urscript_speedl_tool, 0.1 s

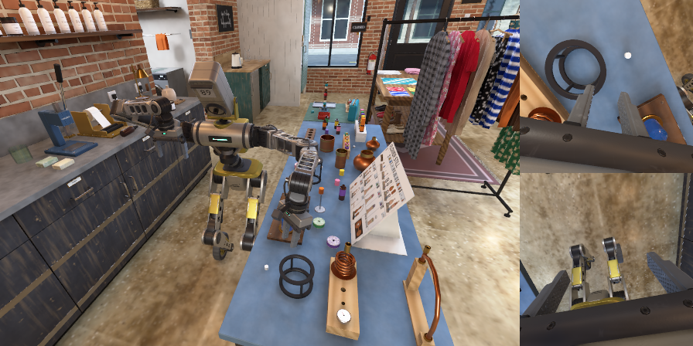R -389 470 958, 0 100 0, -97 0 23, 110. L 71 603 584, -14 99 -7, -51 -1 86, 35. Base. Camera 751, -2 51 86, 100 4 0

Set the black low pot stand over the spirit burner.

speedl(in_tool([0.000, 0.000, 0.000, 0.00, 0.00, 0.00]), a=5) # right
rq_move(0) # right
speedl(in_tool([0.000, 0.000, 0.000, 0.00, 0.00, 0.00]), a=5) # left
rq_move(174) # left
set_base([0.000, 0.000, 0.00])
